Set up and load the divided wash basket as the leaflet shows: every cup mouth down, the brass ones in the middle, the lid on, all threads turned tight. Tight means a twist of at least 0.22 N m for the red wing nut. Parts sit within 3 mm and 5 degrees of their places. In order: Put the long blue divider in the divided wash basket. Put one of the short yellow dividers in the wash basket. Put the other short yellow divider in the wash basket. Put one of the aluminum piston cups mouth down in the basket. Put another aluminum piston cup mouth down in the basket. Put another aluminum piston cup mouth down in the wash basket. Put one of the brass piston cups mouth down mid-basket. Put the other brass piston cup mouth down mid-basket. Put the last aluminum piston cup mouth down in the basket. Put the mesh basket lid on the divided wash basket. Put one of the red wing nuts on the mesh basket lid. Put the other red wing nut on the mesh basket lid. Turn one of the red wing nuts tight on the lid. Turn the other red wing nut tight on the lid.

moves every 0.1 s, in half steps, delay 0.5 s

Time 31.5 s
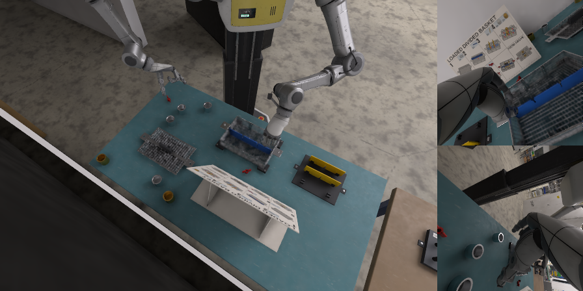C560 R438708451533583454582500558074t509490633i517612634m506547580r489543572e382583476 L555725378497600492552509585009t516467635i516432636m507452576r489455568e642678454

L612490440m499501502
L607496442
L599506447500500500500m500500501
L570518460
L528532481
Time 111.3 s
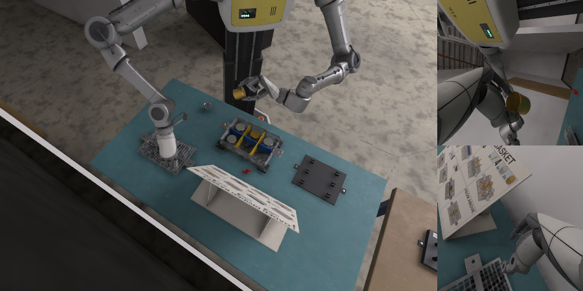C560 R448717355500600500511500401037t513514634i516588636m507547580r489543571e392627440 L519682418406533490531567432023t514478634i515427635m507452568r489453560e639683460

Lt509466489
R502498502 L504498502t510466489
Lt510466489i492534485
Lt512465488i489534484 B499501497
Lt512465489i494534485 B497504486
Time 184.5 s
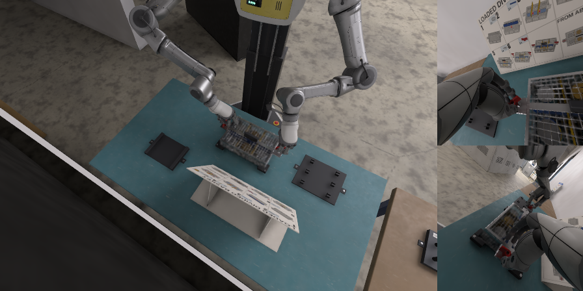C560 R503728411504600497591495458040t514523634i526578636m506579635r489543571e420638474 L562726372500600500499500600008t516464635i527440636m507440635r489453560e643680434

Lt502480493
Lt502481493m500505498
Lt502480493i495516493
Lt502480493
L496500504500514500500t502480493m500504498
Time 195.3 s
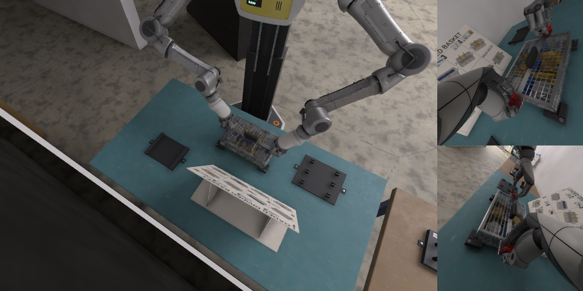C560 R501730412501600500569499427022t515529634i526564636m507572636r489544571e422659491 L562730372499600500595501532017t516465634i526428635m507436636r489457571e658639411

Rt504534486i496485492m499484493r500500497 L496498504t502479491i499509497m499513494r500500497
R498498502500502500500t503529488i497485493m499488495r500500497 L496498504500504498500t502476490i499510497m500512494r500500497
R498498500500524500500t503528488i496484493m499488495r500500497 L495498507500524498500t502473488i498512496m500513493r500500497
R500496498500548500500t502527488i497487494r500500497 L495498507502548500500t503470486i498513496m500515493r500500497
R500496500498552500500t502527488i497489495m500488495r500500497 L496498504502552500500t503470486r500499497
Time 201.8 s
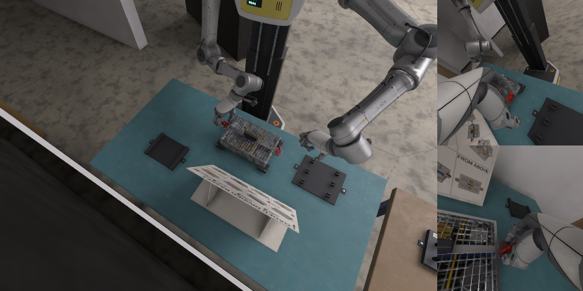C560 R501730412500600500411500455031t515529634i525573635m507579635r489544571e480697499 L585700356500600500548500412060t512487634i525411635m507411635r489457571e642613394

Re428436429
Rm499496500e436428428
Re446420425
Re456412424
Re466406423
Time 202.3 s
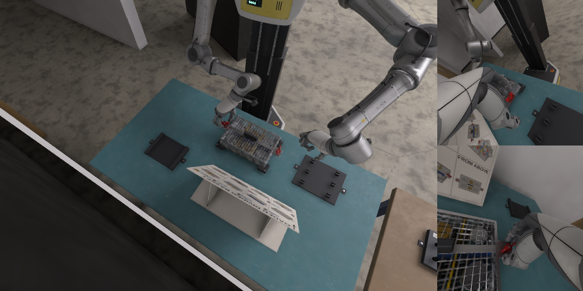C560 R501730412500600499411499455031t515529634i525573635m507579635r489544571e463688487 L585700356500600500548500412060t512487634i525411635m507411635r489457571e642613394

Re477400420
Re490396421
Re504392423
Re512410438
R498496504
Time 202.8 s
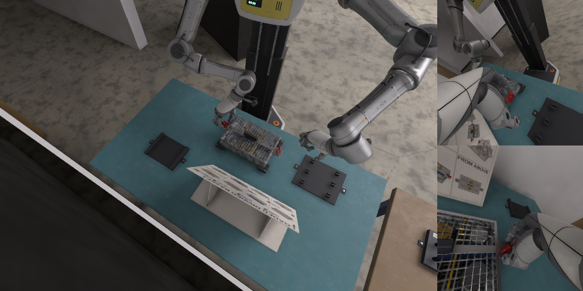C560 R501730412499600499411499455031t515529634i525573635m507579635r489544571e449666467 L585700356500600500548500412060t512487634i525411635m507411635r489457571e642613394

Rm500497499
hold
hold
R500474504e499484492
R498452502500498500500t499497500i500503500m500501499e489468491
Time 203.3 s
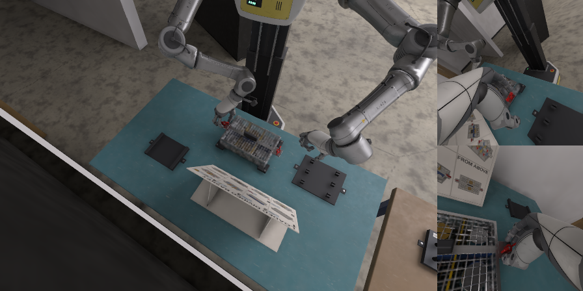C560 R501730412500600499411499455031t515529634i525573635m507578635r489544571e448643451 L585700356500600500548500412060t512487634i525411635m507411635r489457571e642613394

R480440498500484500500t499493500i500507500m500505499e466450500
R457442495500466500500t498490500i500510500m500511500e443434510
R439452490500452500500t498489500i500511501m500513501e426424524
R428466490500446500500t499491500i500509501m500511501e423428536
R437474491500456500500i500505500m500505501e432440539
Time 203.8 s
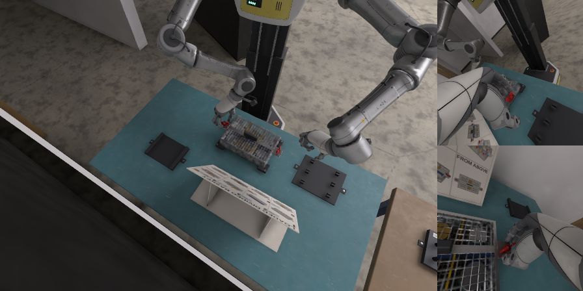C560 R501727412500600500411500455031t515529634i525573635m507579635r489544571e447640450 L585700356500600500548500412060t512487634i525411635m507411635r489457571e642613394

R451480495500470500500m500501500e453456531
R474486499500484500500m500498500e474476519
Rm500497500
Rm500497500
Rm500497500
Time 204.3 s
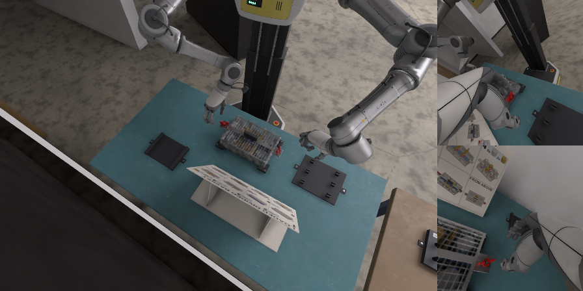C560 R487714410500600500433500426059t513515634i525587636m507593636r489544571e429622457 L585700356500600500548500412060t512487634i525411635m507411635r489457571e642613394

hold
hold
R496500502
R496500502
R496498502
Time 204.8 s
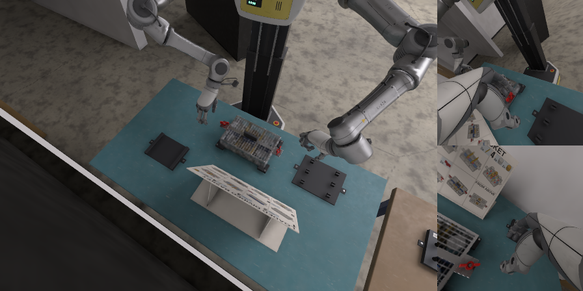C560 R483712409500600500441500419060t512513634i525588636m507590636r489544571e426618460 L585700356500600500548500412060t512487634i525411635m507411635r489457571e642613394

hold
hold
hold
hold
hold
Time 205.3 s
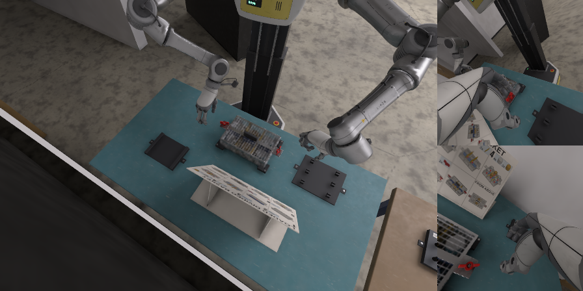C560 R482712409500600500441500419059t512513634i525588636m507589636r489544571e426618460 L585700356500600500548500412060t512487634i525411635m507411635r489457571e642613394

hold
hold
hold
hold
hold
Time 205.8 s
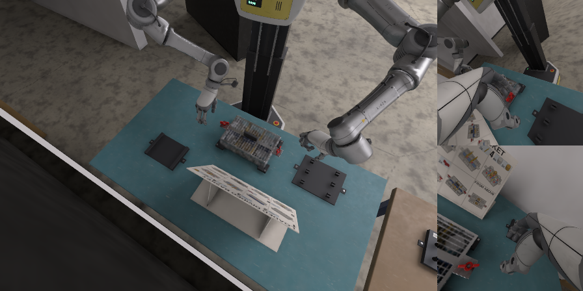C560 R482712409500600500441500419059t512513634i525588636m507589636r489544571e426618460 L585700356500600500548500412060t512487634i525411635m507411635r489457571e642613394

hold
hold
hold
hold
hold
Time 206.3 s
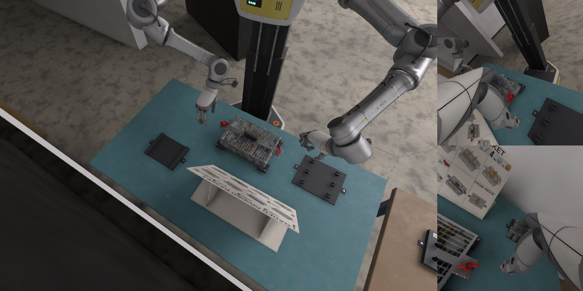C560 R482712409500600500441500419059t512513634i525588636m507589636r489544571e426618460 L585700356500600500548500412060t512487634i525411635m507411635r489457571e642613394

done
